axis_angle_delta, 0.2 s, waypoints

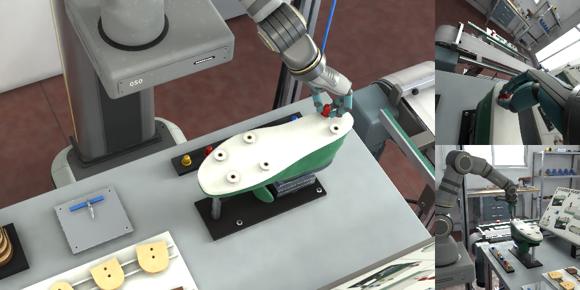R 476 211 205, -1 -1 -100, 62 78 -1, 7, tips 12 29 104, 20 47 104, 5 51 105. Base. Camera 1104 -370 1223, -51 29 -81, 44 90 5

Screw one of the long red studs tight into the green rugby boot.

position: 0.0 0.1 -0.1; rotation: -0.01 0.00 -1.00 39.9; gripper: 0.0; thumb: 0.3 1.3 -0.5; index: -0.1 -0.4 -0.2; middle: 0.0 -0.8 -0.3
base: 0.0 0.0 0.0
